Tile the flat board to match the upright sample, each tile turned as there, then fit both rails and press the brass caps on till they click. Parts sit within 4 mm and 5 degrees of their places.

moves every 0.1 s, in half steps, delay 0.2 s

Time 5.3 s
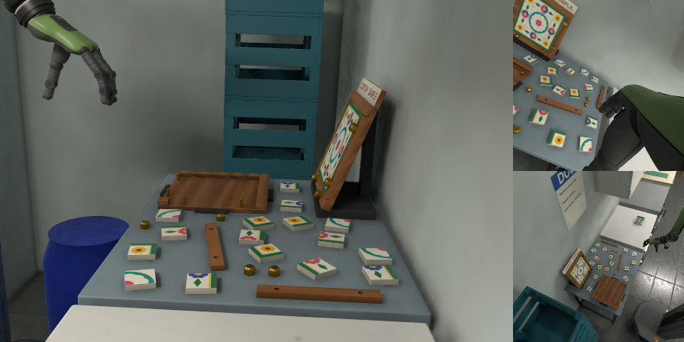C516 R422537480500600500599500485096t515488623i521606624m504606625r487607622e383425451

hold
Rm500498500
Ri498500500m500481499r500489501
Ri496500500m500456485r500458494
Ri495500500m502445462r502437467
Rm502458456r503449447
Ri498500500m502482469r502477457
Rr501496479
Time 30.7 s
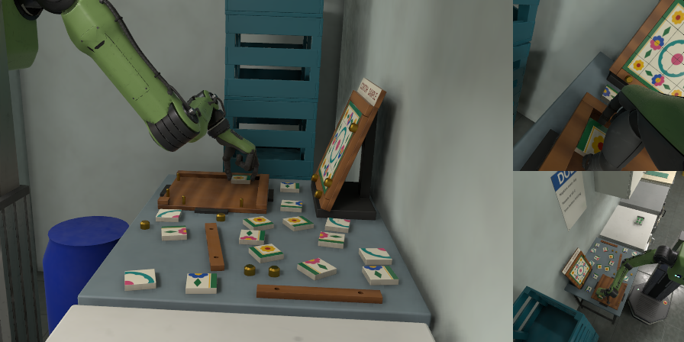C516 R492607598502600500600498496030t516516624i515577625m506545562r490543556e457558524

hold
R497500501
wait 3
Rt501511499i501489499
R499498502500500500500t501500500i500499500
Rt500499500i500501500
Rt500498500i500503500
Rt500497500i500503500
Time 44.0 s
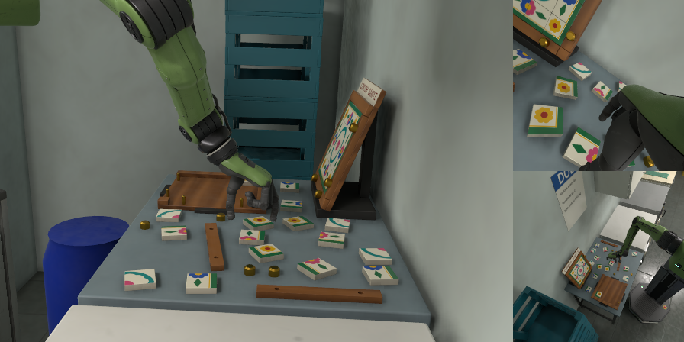C516 R500600505501600502600499495049t515503625i515590625m506543574r490541566e462501453

hold
R500526500498500502500
R500550500496500504500
R498554502496500504500
R500538502
R502524502498500502500
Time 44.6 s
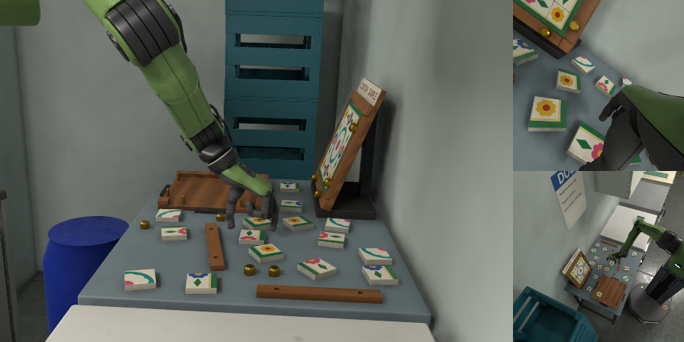C516 R500607504500600500600500495049t515503625i515590625m506543574r490541566e457508453

R502512500
R500506500
R500508500
hold
hold
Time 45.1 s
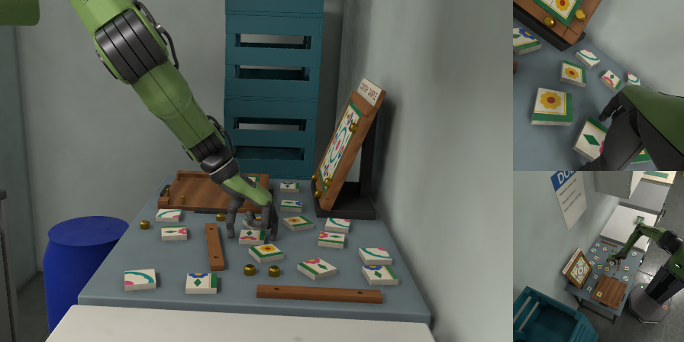C516 R501611505499600498600501495049t515503625i515590625m506543574r490541566e452515454

hold
R498502498
R496498498
Ri501501500
R496498500
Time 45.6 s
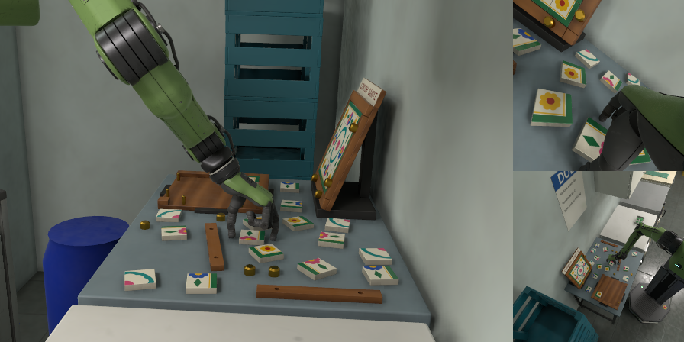C516 R501611505499600498600501495049t515503625i515590625m506543574r490541566e453515455

hold
hold
Rt499503500i499495500
Rt499504500i499494500
Rt500504500
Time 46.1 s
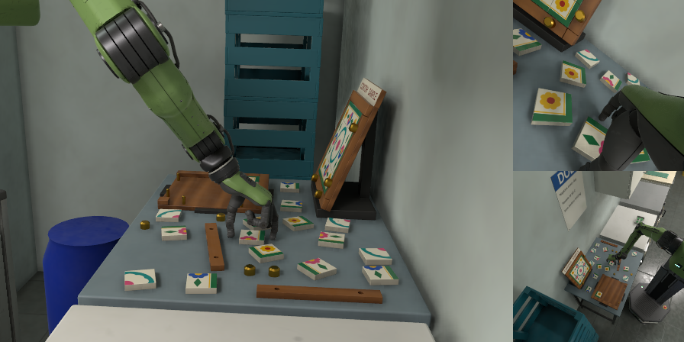C516 R500610505499600499600501495049t515503625i516590625m506543574r490541566e453514454

Rt500504500i500495500
Rt500503500i500495500
Rt500503500i500495500
Rt500503500i500495500
Rt500503500i500495500
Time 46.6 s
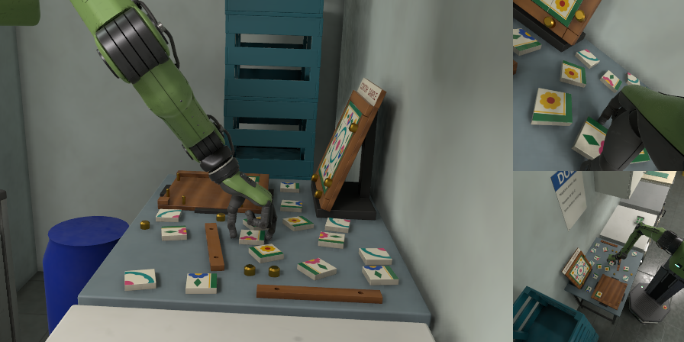C516 R500610505499600499600501495039t515509625i515581625m506543574r490541566e453514454

Rt500504500i500495500
Rt500504500i500495500
Rt500499500i500499500
Rt501507499i501492499m500500499r500500499
Rt501516498i502484497m500500497r500500497
Rt502523496i503479495
Rt501521497m500500497r500500497
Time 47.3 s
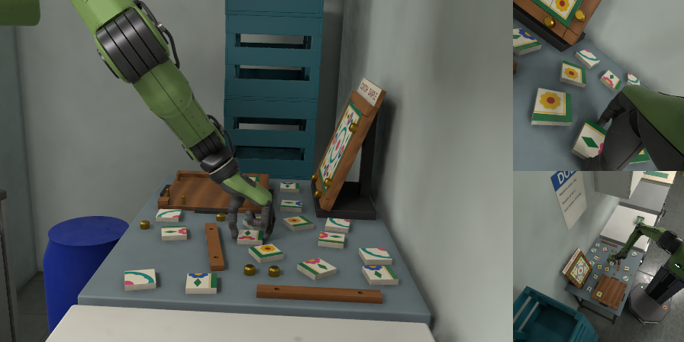C516 R501610505499600499600501495032t515512624i515575625m506543574r490541566e453514454

R498494500500502500500t501523496i502477495m500500497r500500497
R498488500502502498500m500500497
R500478500t502523496i502478495m500500497r500500497
R500470500502500498500
R500462500502498498500m500500497r500501497
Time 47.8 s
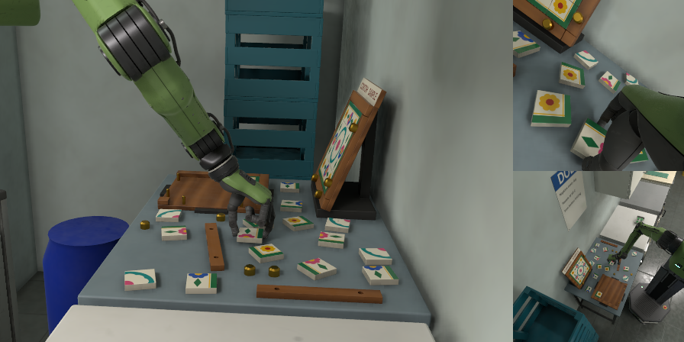C516 R500609505499600499600501494031t515513624i515574625m506544569r490541561e453513454

R500462504502500496500
R501472518500506494500m500500497r500501498
R507486536500512492500
R512492556498520492500m500501498r500501498
R519492571498526492500
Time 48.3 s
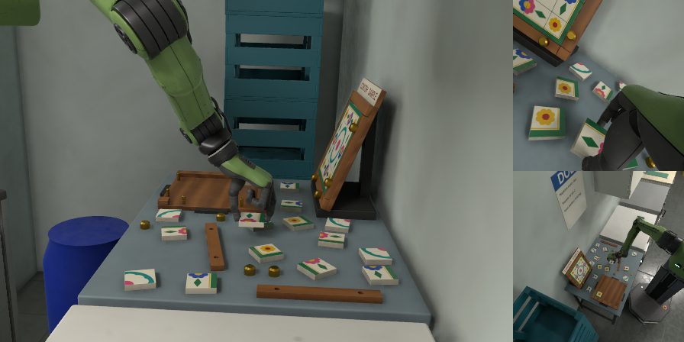C516 R501601507503600501600497492031t515514624i515575625m506544565r490542557e460505453

R523494579498530496500
R525496579496532500500
R523498571496530504500
R520498557498524506500
R513500533
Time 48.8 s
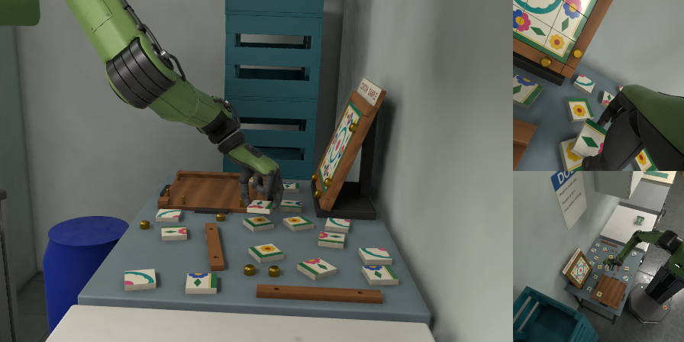C516 R506600525506600497595494468031t515514624i515575625m506545563r490543556e453526467

hold
hold
hold
hold
R500498502 B500500509
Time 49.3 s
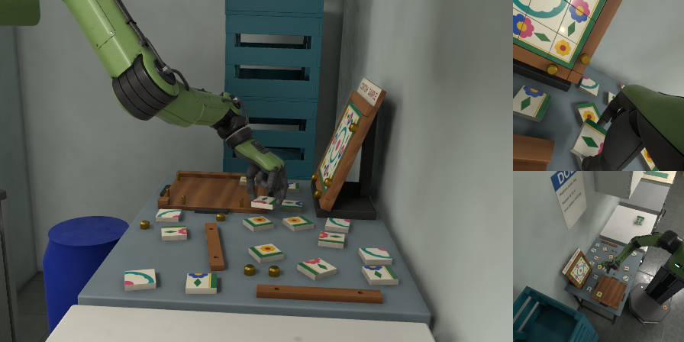C516 R508600531503600496592496461031t515514624i515575625m506545563r490543556e452533477

B500500524
R500498504 B500500543
B500500557
B500500567
R498500502 B500500572
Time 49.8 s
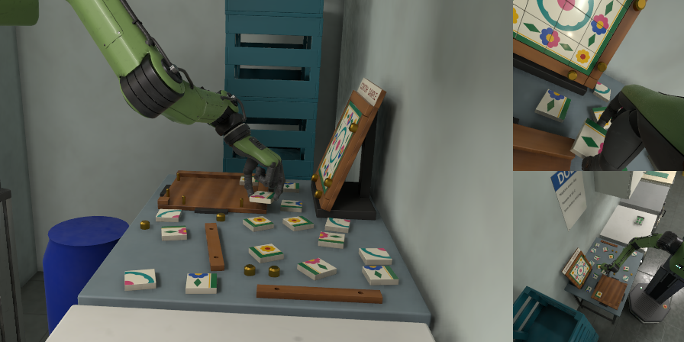C516 R506600543503600497595496468031t515514624i515575625m506545563r490543556e454533483

B500500571
B500500565
B500500554
B500500539
B500500521
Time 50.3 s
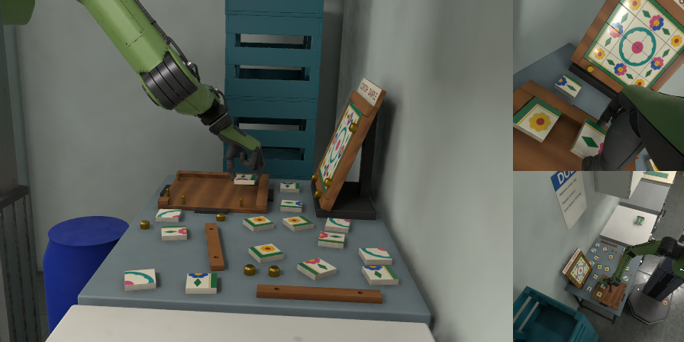C516 R494600577504600498600496492031t515514624i515575625m506545563r490543556e458533506

R501500498
R502500496
hold
hold
hold
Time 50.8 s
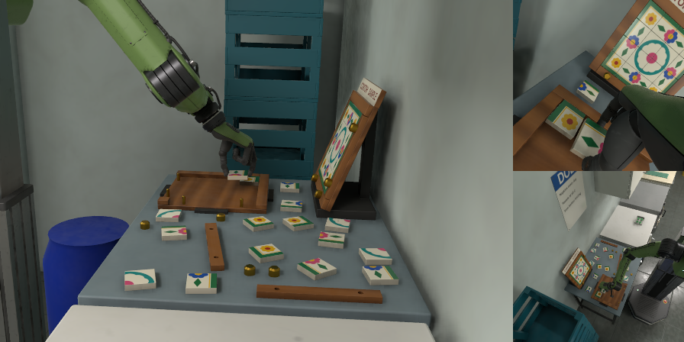C516 R491600584504600498600496497031t515514624i515575625m506545563r490543556e458533514

R503516497499502502500
R508534492498502504500
R508538492498502504500
R503528499500500504500
R500514509
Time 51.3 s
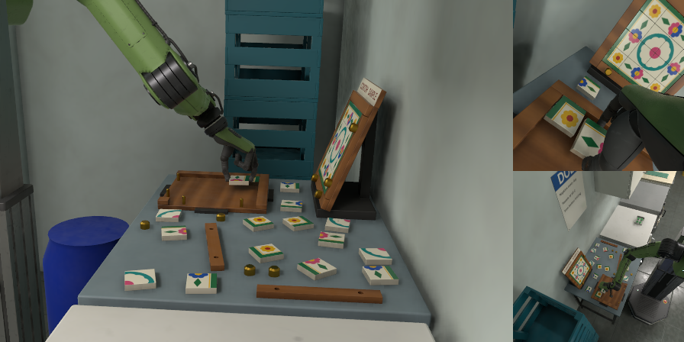C516 R492604583503600497600497496031t515514624i515575625m506545563r490543556e457533514

R499504517
R500498515
R499498506500500500500
hold
R498498505
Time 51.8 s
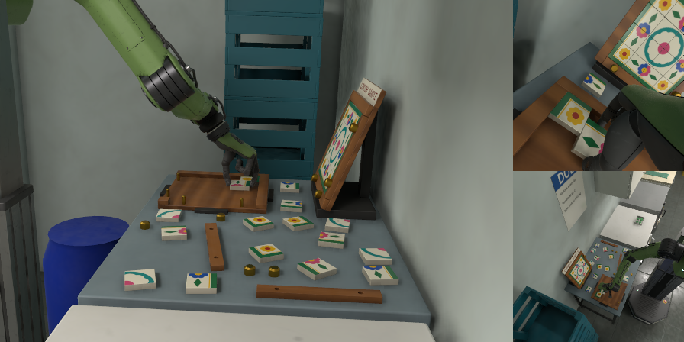C516 R492607584501600497600499496031t514514624i515575625m506545563r490543556e455535517

Rt502517498i502483497
Rt501506499i501494499
Rt500499500i500501500
Rt500498500i500502500
Rt500497500i500503500
R499500502t501496500i501503500
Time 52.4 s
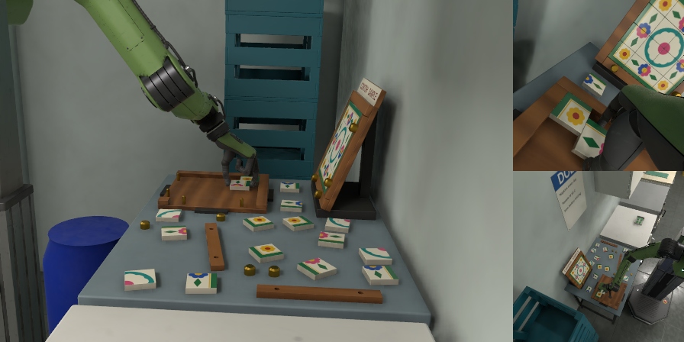C516 R492607585501600497600499496033t513512624i514577625m506545563r490543556e455535517

R501500498t501494500i501509500m500499505r500498504
Rt501498500i500507500m500500506r500497506
Rm500500506r500497507
Ri500501500m500500506r500499506
R498500499m500499505r500501504
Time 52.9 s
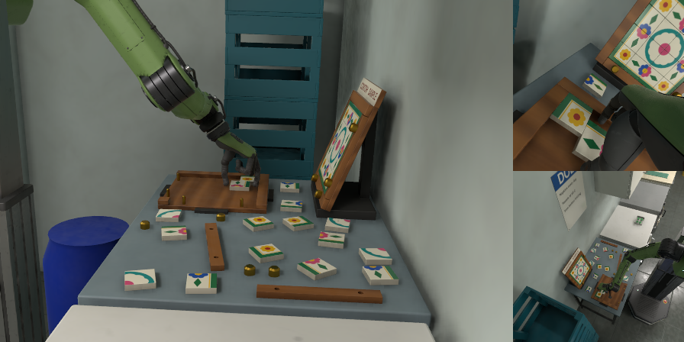C516 R492607585501600497600499496042t514507624i515585626m506544568r490540560e455535517

R497494497r500501503
R493486495
R489482495499500497500
R481482498500500500500
R461486498501500503500
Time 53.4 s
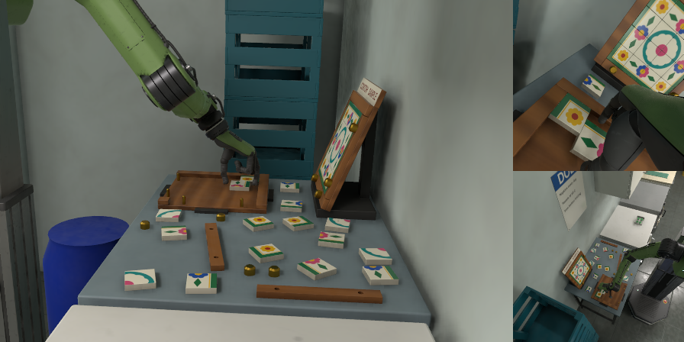C516 R491605584501600497600499496041t515508624i515586626m506543574r490540566e456535516

R440490498501500507500
R428496495500500509500
R433500494500498511500
R449506497500498509500
R468514499501500507500
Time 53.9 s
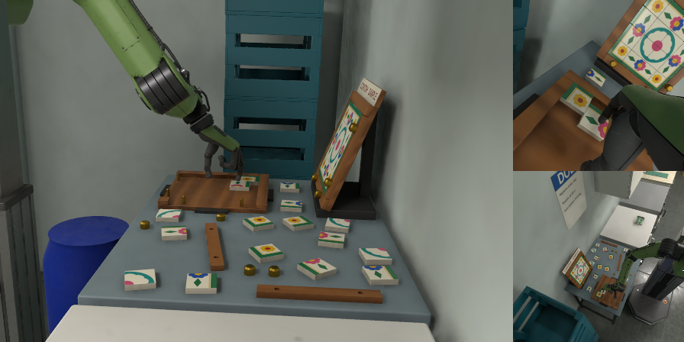C516 R479602583497600498600503496041t515508624i515586626m506543574r490540566e453536513

R485518500500500504500
R496518500
R506512501
R515506500
R522502499500502496500
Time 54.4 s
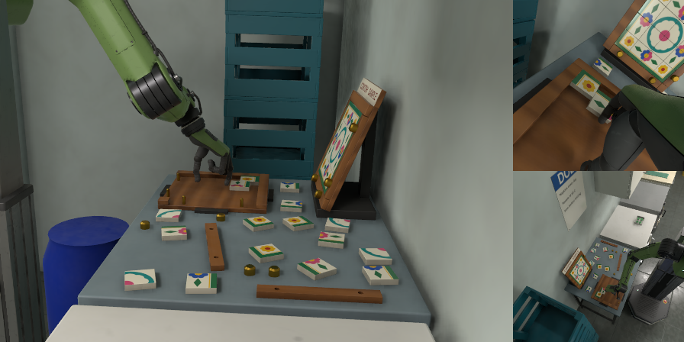C516 R473606583492600498600508497041t515508624i515586626m506543574r490540566e449539511

R524500500
R524500500500500496500
R520500500
R513500499
R509500500501500498500
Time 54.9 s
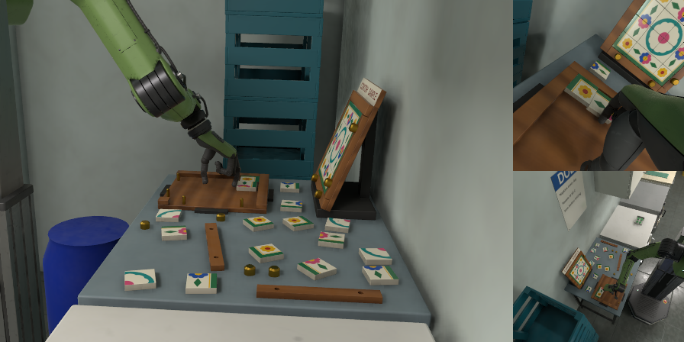C516 R479606583495600498600505497041t515508624i515585626m506543574r490540566e451538512

hold
R502498501
R493494501
R485490500499500502500i500503499
R485484500500500500500
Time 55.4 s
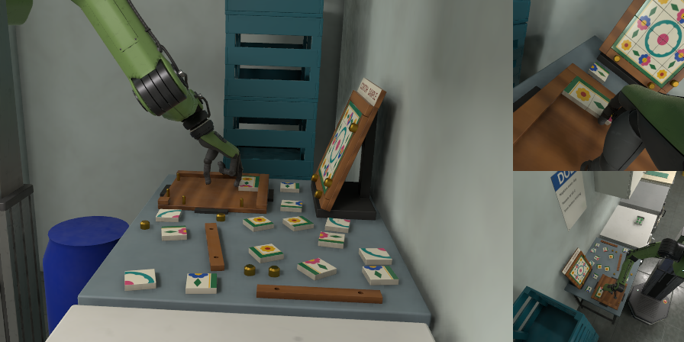C516 R480606583496600498600504497040t515508624i515583626m506543574r490540566e452537512

R489480500
R497478501499500497500
R500480500499500497500
R502486501
hold
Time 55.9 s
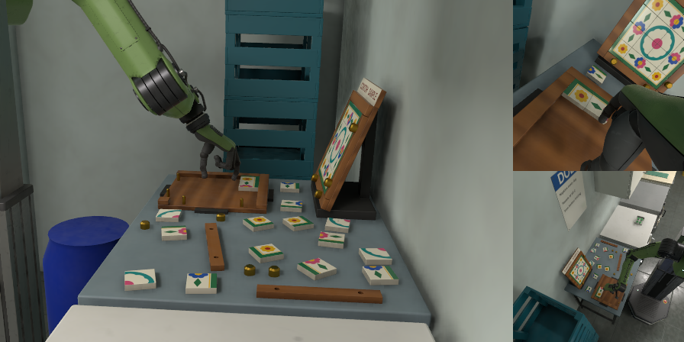C516 R478602583496600498600503497041t515508624i515586625m506543574r490540566e452537512

hold
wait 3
R499500502
hold
hold
hold
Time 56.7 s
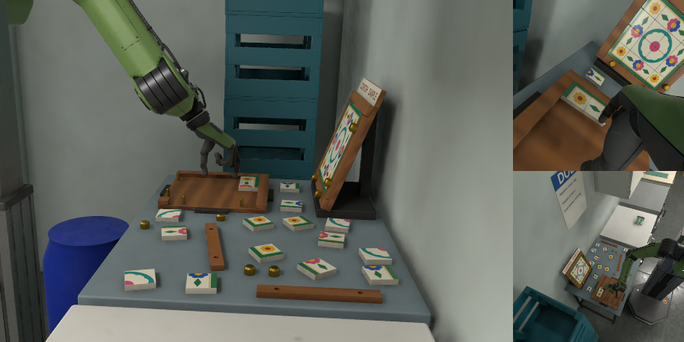C516 R478601583497600498600503497041t515508624i515586625m506543574r490540566e453536511

B500500498
B500500491
B500500480
B500500468
R501500498 B500500457
B500500447
R501500498 B500500438
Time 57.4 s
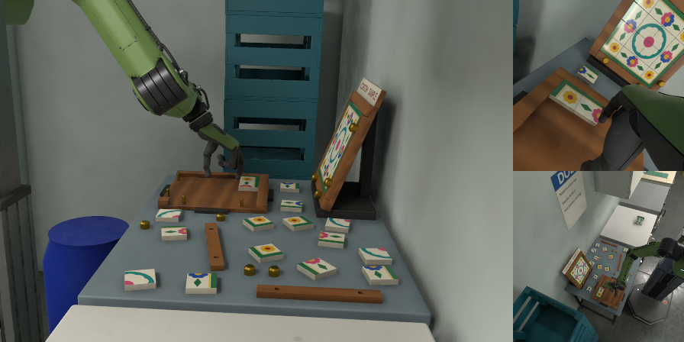C516 R481601577497600498600503492041t515508624i515586625m506543574r490540566e453536507

R499500498500502500500 B500500431
B500500425
R500500498 B500500421
B500500418
B500500415
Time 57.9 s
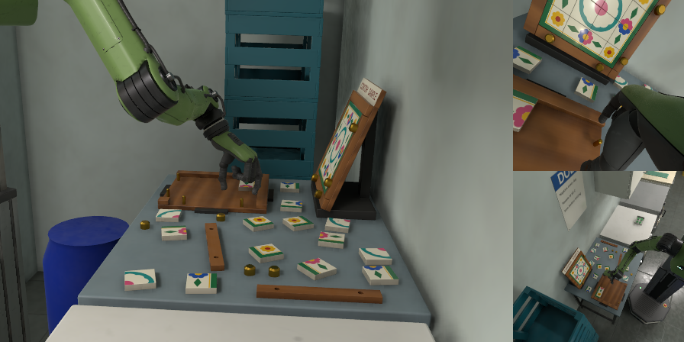C516 R493601549497600499595503469041t515508624i515586625m506543574r490540566e450536487

B500500415
B500500416
B500500419
B500500423
B500500429
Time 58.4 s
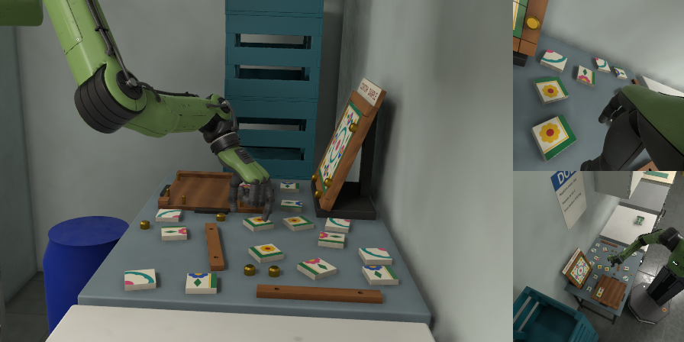C516 R499601508496600500582503443041t515508624i515586625m506543574r490540566e439536461

B500500436
B500500445
B500500454
R501498502 B500500465
B500500475
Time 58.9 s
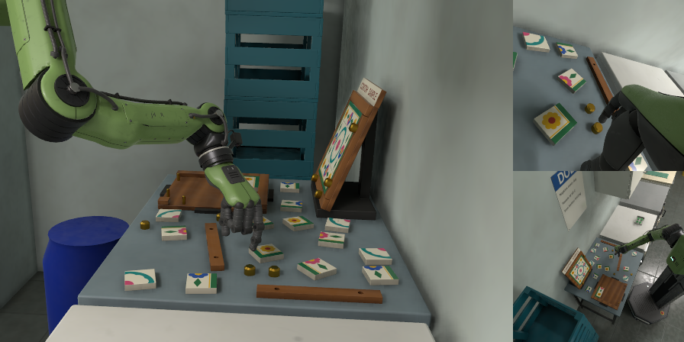C516 R494601475496600501566503425041t515508624i515586625m506543574r490540566e425536444

B500500487
R500500504500498500500
hold
hold
hold
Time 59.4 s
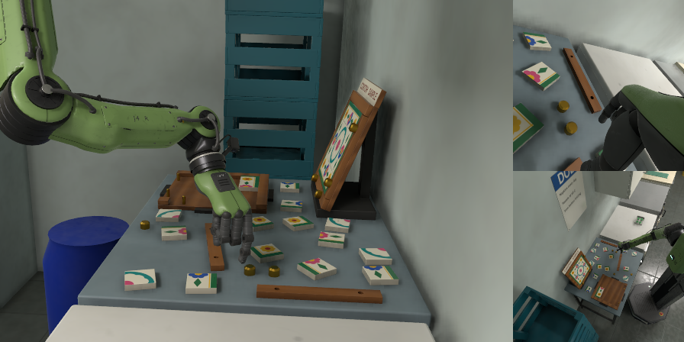C516 R491601464497600501560503420041t515508624i515586625m506543574r490540566e420536439

R499498498
hold
R500500500
hold
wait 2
R494498492499510498500
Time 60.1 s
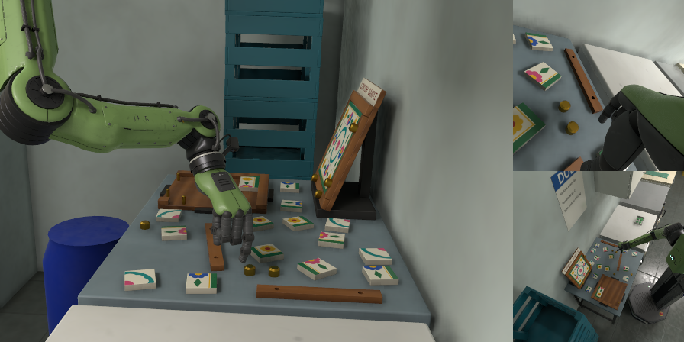C516 R491601465496600501560503420041t515508624i515586625m506543574r490540566e420536439

R487498484499520498500
R480498479498528496500
R477498478496532497500
R476498476495534496500
R476498476495536496500
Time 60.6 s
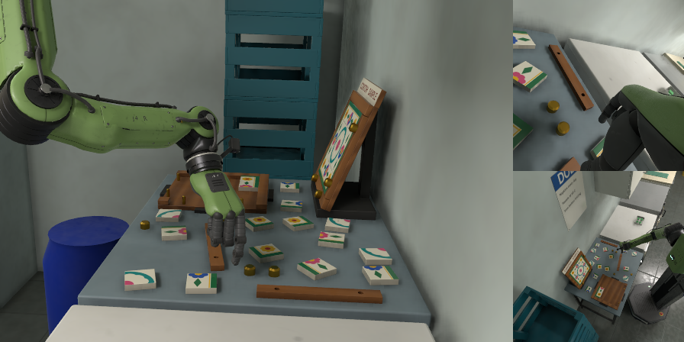C516 R488600462498600500548501412041t515508624i515586625m506543574r490540566e419536438

R472498476495536494500
R473498478495534494500
R475498482495530494500
R479500486495526496500
R489500492496516497500
